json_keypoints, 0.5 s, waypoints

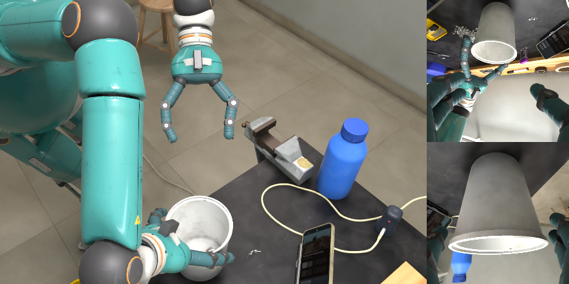R 467 -476 122, 29 61 -74, -91 43 0, 126, tips 0 -73 146, 12 72 147, -12 73 147. L 465 -340 248, 15 -76 -63, 98 22 -3, 81, tips 0 50 146, 12 -48 147, -12 -48 147. Camera 542 -796 738, -8 66 -75, 99 12 0
{"right": {"points": [432.6, -549.0, 211.4, 533.2, -507.3, 122.6, 400.9, -445.2, 122.2], "thumb": [0.0, -72.6, 145.9], "index": [11.5, 71.5, 146.8], "middle": [-11.5, 72.8, 146.6]}, "left": {"points": [447.0, -248.1, 323.0, 514.2, -328.8, 246.2, 416.1, -350.8, 249.3], "thumb": [0.0, 49.6, 146.1], "index": [11.5, -48.0, 147.1], "middle": [-11.5, -48.2, 147.4]}}

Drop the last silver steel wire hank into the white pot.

{"right": {"points": [403.7, -585.1, 281.4, 504.4, -551.9, 189.2, 375.1, -483.7, 188.5], "thumb": [0.0, -75.6, 145.6], "index": [11.5, 73.8, 146.5], "middle": [-11.5, 74.2, 146.3]}, "left": {"points": [445.6, -225.5, 330.0, 534.4, -301.3, 251.9, 391.8, -332.6, 256.8], "thumb": [0.0, 76.2, 145.2], "index": [11.5, -73.0, 147.0], "middle": [-11.5, -74.1, 146.5]}}
